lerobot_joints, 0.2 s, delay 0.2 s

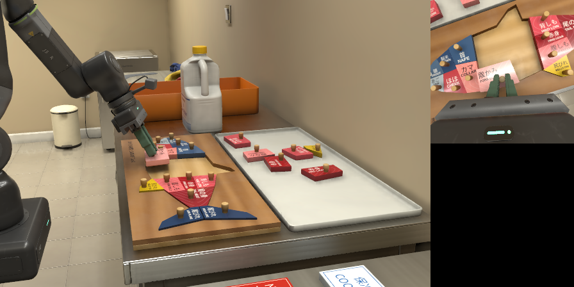R joints -28 18 127 -53 22 88, 436 82 61, 44 -10 -89, -22 -97 -1, 13. Torso joints 450. Base. Camera 372 -1033 417, 19 94 -30, 98 -20 -2
{"j1.pos": -28.1, "j2.pos": 18.0, "j3.pos": 127.2, "j4.pos": -52.6, "j5.pos": 21.7, "j6.pos": 88.3, "grip.pos": 11, "t1.pos": 450.2, "forward.pos": 0.0, "left.pos": 0.0, "turn_left.pos": 0.0}

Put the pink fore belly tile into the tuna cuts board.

{"j1.pos": -27.9, "j2.pos": 18.6, "j3.pos": 127.1, "j4.pos": -53.4, "j5.pos": 21.7, "j6.pos": 88.8, "grip.pos": 0, "t1.pos": 450.3, "forward.pos": 0.1, "left.pos": 0.1, "turn_left.pos": 0.0}
